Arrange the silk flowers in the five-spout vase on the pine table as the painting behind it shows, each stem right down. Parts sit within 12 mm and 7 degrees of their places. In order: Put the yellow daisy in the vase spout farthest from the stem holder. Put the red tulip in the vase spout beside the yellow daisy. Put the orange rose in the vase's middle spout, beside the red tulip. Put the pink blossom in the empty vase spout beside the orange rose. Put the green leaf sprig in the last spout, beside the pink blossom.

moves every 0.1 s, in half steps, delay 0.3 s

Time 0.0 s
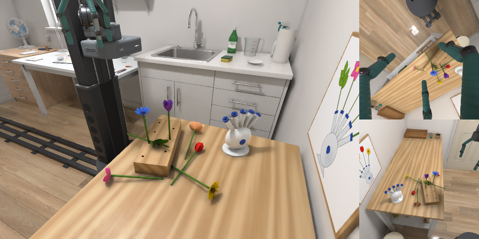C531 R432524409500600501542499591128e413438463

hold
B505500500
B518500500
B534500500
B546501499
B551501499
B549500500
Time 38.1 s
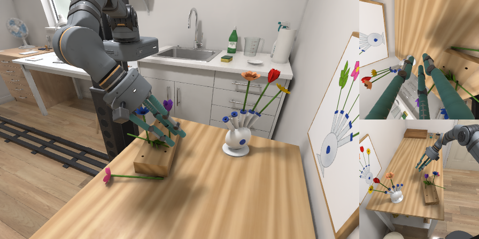C531 R492576349559581501437547437030e446485399

R408562502489512532500
R418560503490510528500
R441554505492506523500
R465542503495504515500
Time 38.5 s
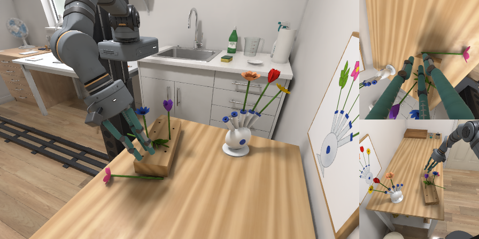C531 R473587348541591490425527440030e444481401

R487526502
R497514501
R503506499
hold
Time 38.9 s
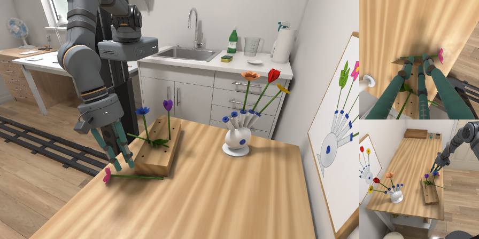C531 R460598349525595482419511443030e444483401

R502500501
hold
hold
R488514498
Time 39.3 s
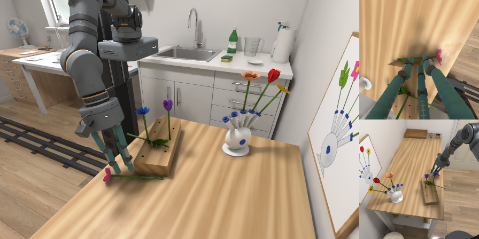C531 R460600349524595482418510443030e444484400

R480530497
R481542493
R492542493
R500534494
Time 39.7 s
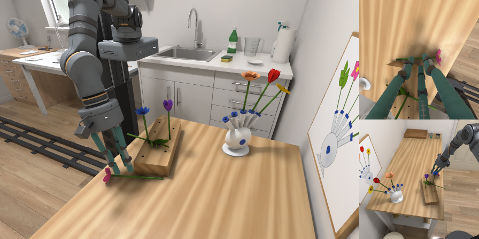C531 R458603348524595482418510443030e443487399

R504524495
hold
hold
R502502501
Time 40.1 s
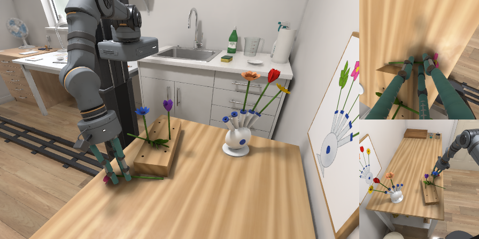C531 R457610347524595482418510443030e442494397

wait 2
R500502500500498500479
hold
R501502498
hold
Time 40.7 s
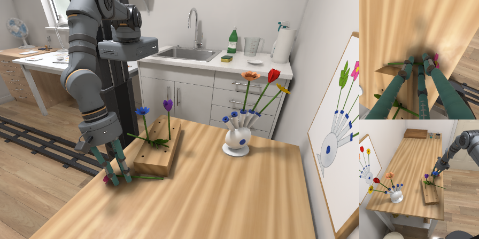C531 R457610347524595482418510443030e442494397

hold
hold
hold
hold
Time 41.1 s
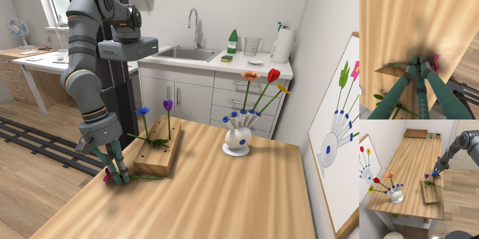C531 R457611347524595482419510442012e442494397

R499476491
R498448480
R507422479494494500500
R521408484488486498500
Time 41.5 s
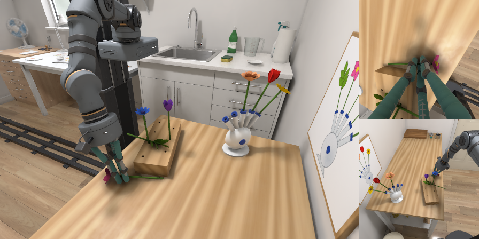C531 R457609346524595482419510442011e442493397

R536414500482478498500
R548426513477472498500
R554438521475470500500
R553444525475470500500
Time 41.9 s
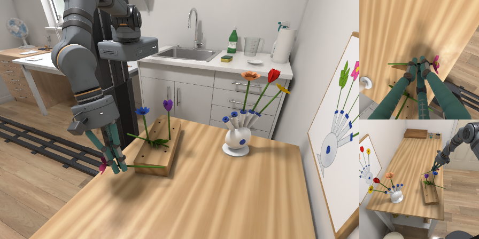C531 R461591343527593476425505435010e444480402

R550448526475470500500
R551448524474470501500
R553452525471472503500
R555452526471472505500
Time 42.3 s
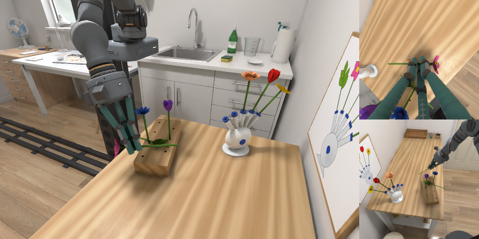C531 R472578348534588466441491420010e450468412

R555454526471472505500
R553456525471474505500
R551458524470476506500
R551458524469476508500
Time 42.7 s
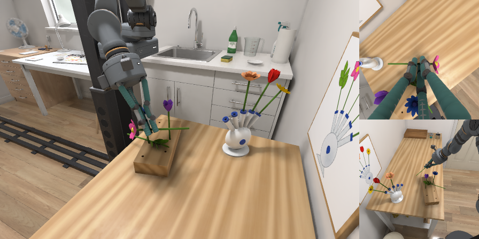C531 R484568354540580455458472413010e458463424

R552460527469476508500e529488550
R552462527469476508500e527492550
R551462524469478510500
R553464525469480510500
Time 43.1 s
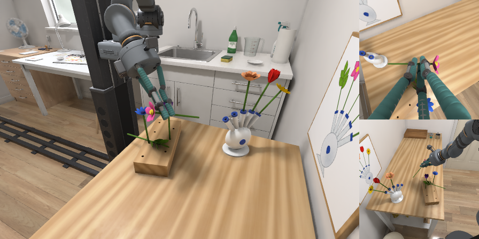C531 R495559359545571446476451416010e465460437

R552466527466480511500
R552468527466480511500
R551468524468482512500
R551470524467484514500
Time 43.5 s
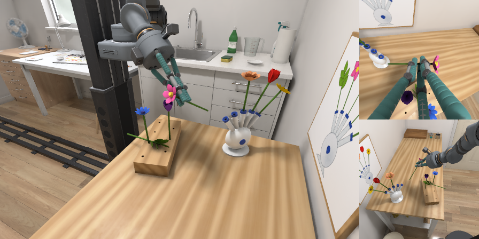C531 R506551365549561437493431428010e471461448

R552472527466486513500
R554474527466486513500
R552474527465486515500
R553478525465488515500
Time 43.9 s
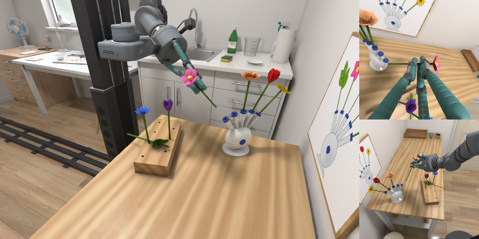C531 R517545370552549430508416447010e476462459

R552480527465490515500
R552484527467490516500
R546490525470492513500
R538498520475494510500
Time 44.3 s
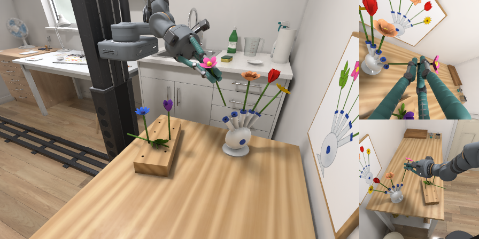C531 R529540376554537424522407471010e481466467

R526506511485496507500
R515510505
R506508502
R502504501500500500500
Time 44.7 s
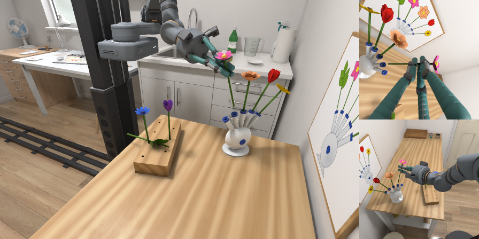C531 R537539380555527421531406489010e485470470

R500500500
hold
hold
hold
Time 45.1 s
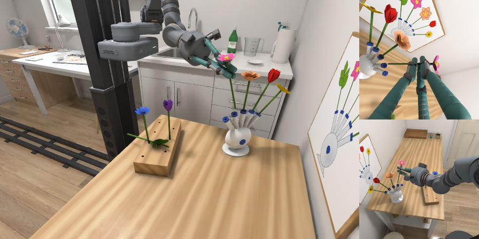C531 R538540380555527421532406490010e486471470

R498512499499500502500
R498526499501500503500
R502530501
R508530503
R511534504
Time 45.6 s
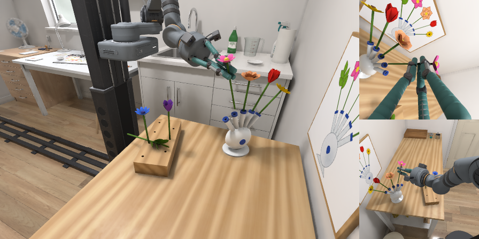C531 R537543380555528421533406489010e486473469

R513542505
R513546505
R513548505
R511538504
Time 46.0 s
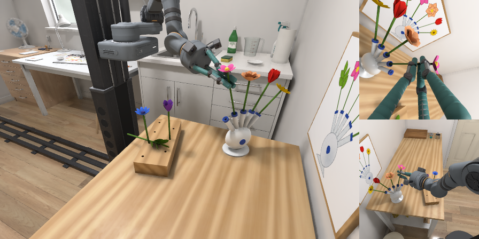C531 R539549381555528422533406489010e488477467

R508524503
hold
hold
R500500500
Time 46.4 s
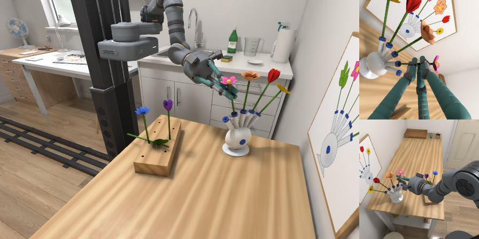C531 R542558381555528421533406489010e491485465

hold
R500500500500500500520
hold
hold
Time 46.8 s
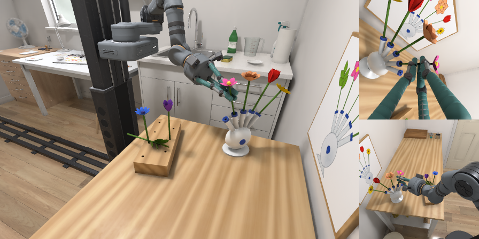C531 R542559382555528422533406489010e491485465

hold
hold
hold
hold
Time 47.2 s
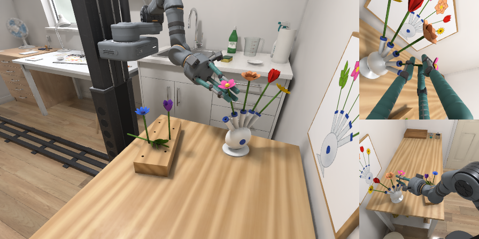C531 R542559382555528421533406489030e491485465

hold
R486504521502498501500
R471508547503496503500
R452512570507492505500
R438520580512488508500
R426528582517482512500
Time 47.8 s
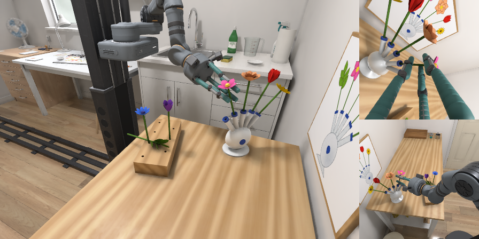C531 R540559384556529422533406489030e489484466

R422532576521478514500
R415536567524476515500e422462468
R412536558524474515500e420460451
R417536543524472515500e420470444
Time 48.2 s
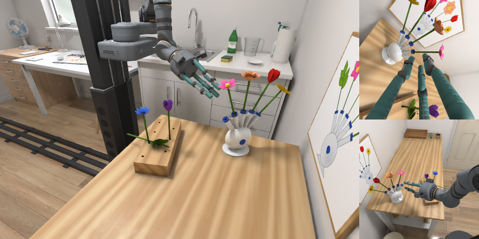C531 R526564402561540431541410484030e476476468

R421534532524472515500e427476449
R425532520523474514500
R425530508521476512500
R427530496521478512500
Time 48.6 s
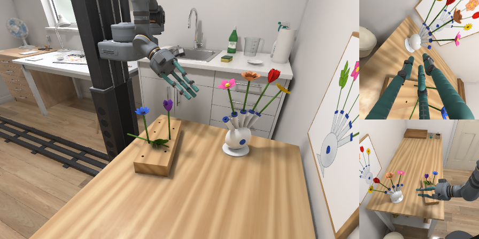C531 R509570413566557451553419478030e460470458

R428530487521478512500
R430528477521478512500
R430528469519478511500
R431526461519478511500
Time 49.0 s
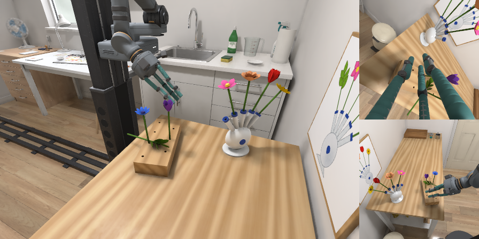C531 R496575415568567470563426476030e451469452

R436526454519478511500
R438524446518478510500
R442524443516480510500
R446522443516482510500
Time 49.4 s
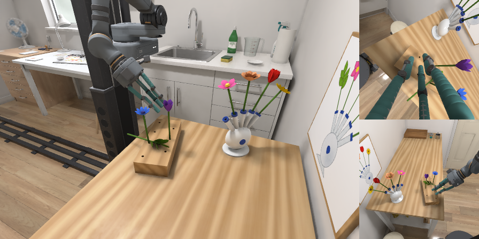C531 R481581408566575491572434477030e444472437

R452520443514484507500
R459518443511486506500
R465518448509488505500
R474518455507490505500
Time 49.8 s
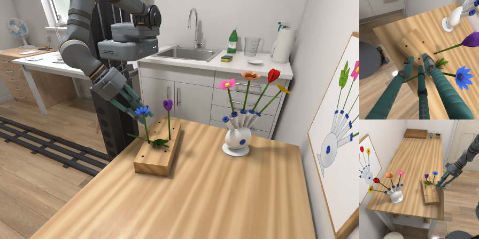C531 R467586394559579514580443481030e437483416

R483516464505492504500
R495514479504496501500
R503514492
hold
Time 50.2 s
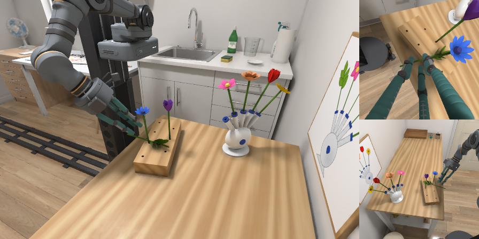C531 R459590384555580525584447484030e433493406

R504502501
hold
hold
hold
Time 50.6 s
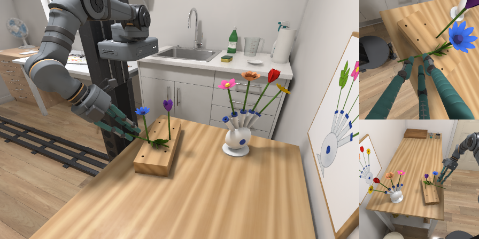C531 R459593382554580527584448484030e433495405

R509508499505498498496
R519516500512496496500
R527524503515496495500
R530530506512498496500
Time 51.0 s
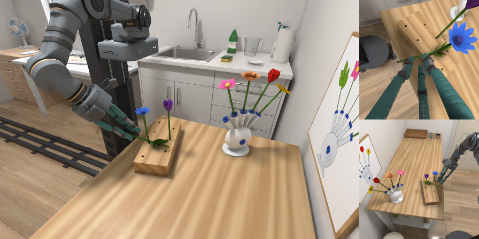C531 R460593382555579528584447484030e433496404

R528530512
R521526512
R514516509
R505510504
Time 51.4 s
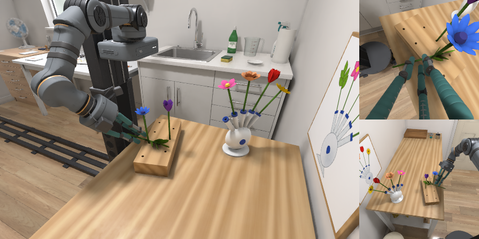C531 R466599384556574536583447481026e435505400

hold
hold
R502500501
R502500501500500500483
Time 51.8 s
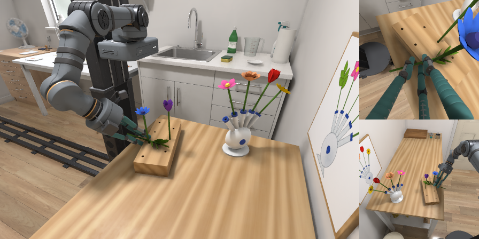C531 R468601385556575535583447481026e436506401

hold
hold
hold
hold
hold
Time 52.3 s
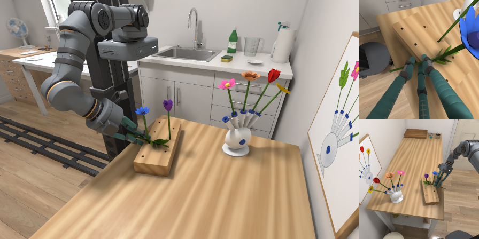C531 R468601385556575535583447481020e437506401

hold
R504504499500500500497
hold
hold
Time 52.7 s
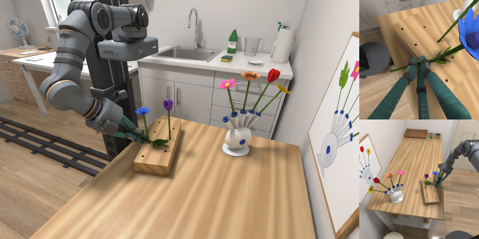C531 R468601385556575535582447481012e436506401

hold
hold
R498498518
R493492538
R486484550
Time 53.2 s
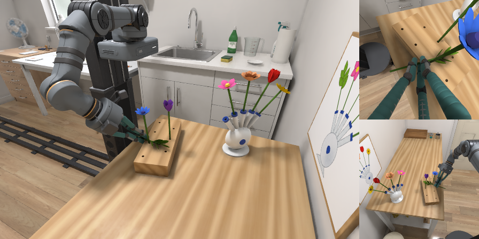C531 R468601385556575535582447481011e436506401

R480480557
R479480558
R481482559
R483482555
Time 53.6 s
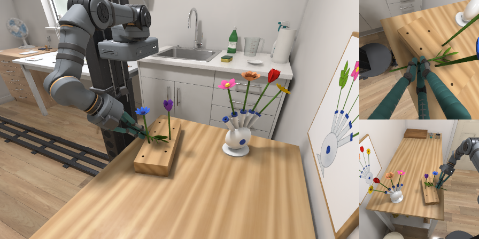C531 R466599393557575535582446481010e435498405

R484478552
R485458543
R489434538501500498500
R498414529494508494500
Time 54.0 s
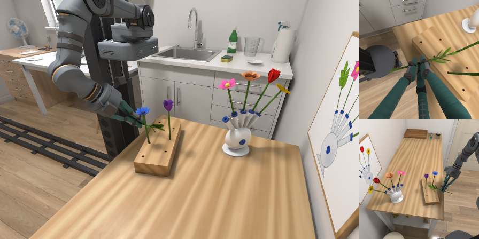C531 R462595405557575534582446481010e433489411

R509406518487518489500
R517412506484524486500
R523426495483528483500
R527436488481528481500
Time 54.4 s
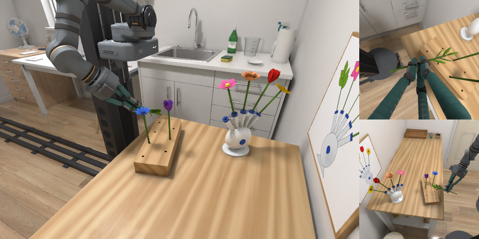C531 R461580413560575528580443480010e432473423

R531442485481528481500e503470556
R533448484481528481500
R535452485481528481500
R536456483481528481500
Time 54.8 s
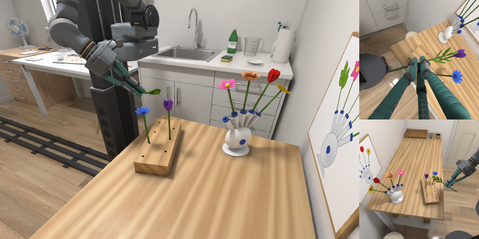C531 R466564412572569504568431473010e432462436

R537460479481528481500
R540464478479528480500
R541470479480526478500
R543474475480526478500
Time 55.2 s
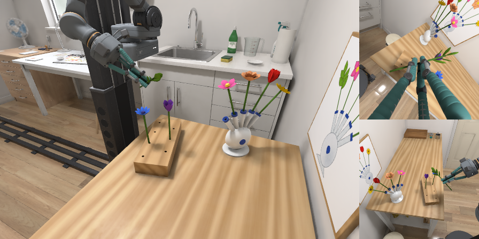C531 R474554408579558478551419471010e434459446

R543478473479528480500
R546482472479528480500
R548484472479528480500
R551490469480528478500
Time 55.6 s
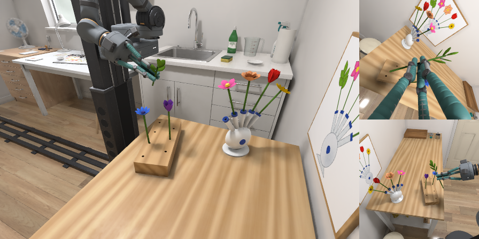C531 R483548402579541454533409475010e435461449

R554494468480526478500
R554500466480526478500
R557504465480526478500
R561510466478528477500
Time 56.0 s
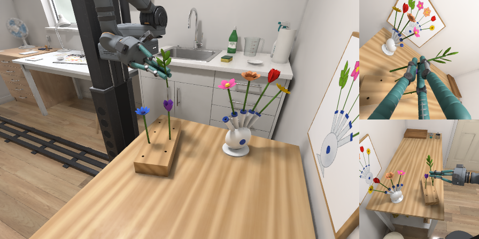C531 R493545396572521434514402484010e442472445

R563514465478528477500
R568520464478526477500
R568524463480526478500
R567526466482524479500
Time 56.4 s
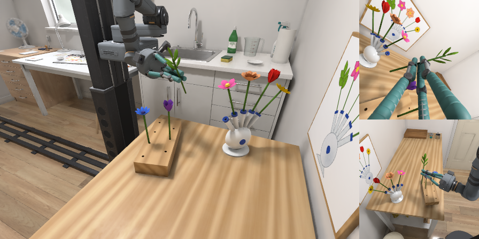C531 R505547388559500419498400498010e464491442

R563526471483520481500
R552526478486516485500
R539524484491512488500
R528518493496506492500
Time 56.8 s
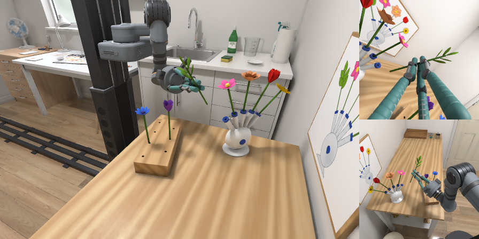C531 R517552381544482412486402513010e484506444

R520514498
Re500510523
R504502499500500500500e492504523
hold
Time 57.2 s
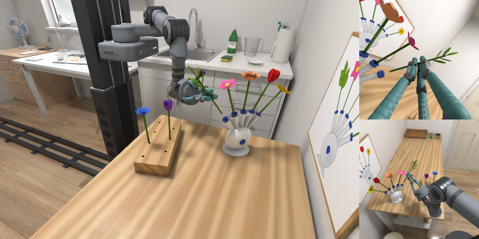C531 R525557378534471410479405523010e500520446

hold
R500500500
hold
R502500501
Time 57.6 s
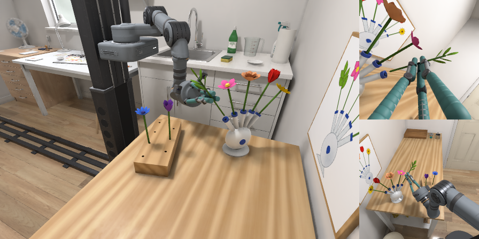C531 R526558378534471411479405523010e499521449

R503508503502498501500
R506518502
R510524501502498501500
R515526505
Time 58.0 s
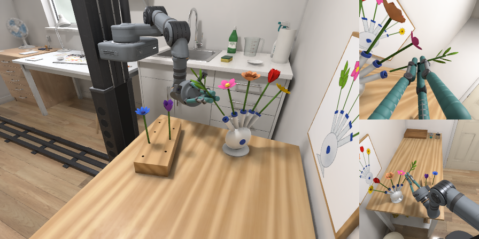C531 R526558378534471410479405523010e499521449

R521530507
R525536509
R526538509
R526538509
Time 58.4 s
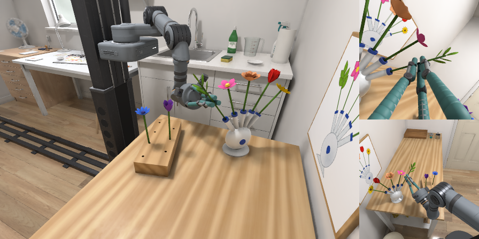C531 R528563378535472411479404521010e501524449

R519528507
R513518505
hold
hold
